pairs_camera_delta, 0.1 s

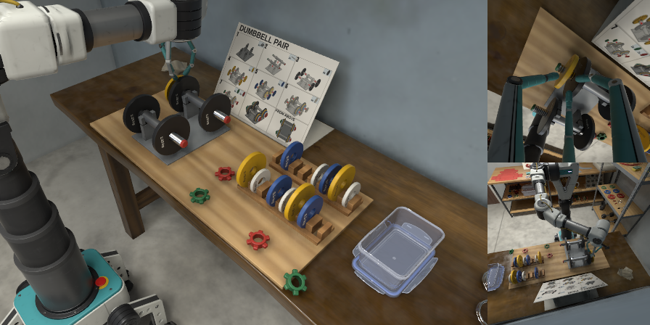R -218 -296 1297, 1 75 66, 74 44 -51, 38, tips 0 -30 199, 17 13 198, -22 13 198. Base. Camera 797, 0 -75 -66

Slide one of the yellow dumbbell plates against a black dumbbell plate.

position x=+8 y=-2 z=-13 rotation rx=+0.0 ry=+2.2 rz=+2.0 grip=+39 thumb thumb_x=+0 thumb_y=-15 thumb_z=+0 index index_x=+18 index_y=+8 index_z=+1 middle middle_x=-26 middle_y=+16 middle_z=-1 | base forward=+0 left=+0 turn_left=+0.0
